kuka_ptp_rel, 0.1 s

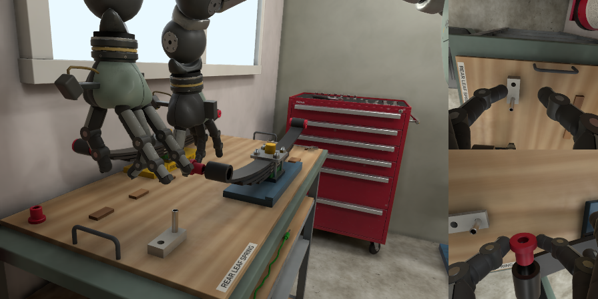R joints 104 -17 -125 65 -68 27 -98, 539 77 144, 0 -15 -99, -1 -99 15, 26, tips 0 -22 144, 23 78 145, 0 21 146, -23 77 145. L joints 108 42 -117 97 -74 11 -36, 551 269 191, 0 1 -100, 100 1 0, 33, tips 0 26 145, 23 -97 134, 0 -25 146, -23 -101 131. Torso joints 804. Base. Camera 225 620 343, 40 -88 -26, -91 -42 5

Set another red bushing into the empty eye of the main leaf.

R: PTP_REL {A1 0.09, A2 0.53, A3 0.49, A4 0.91, A5 0.02, A6 -0.22, A7 0.55}
R: GRIP(10.9)
L: PTP_REL {A1 0.00, A2 -0.06, A3 0.01, A4 -0.02, A5 -0.01, A6 0.01, A7 0.04}
L: GRIP(33.4)
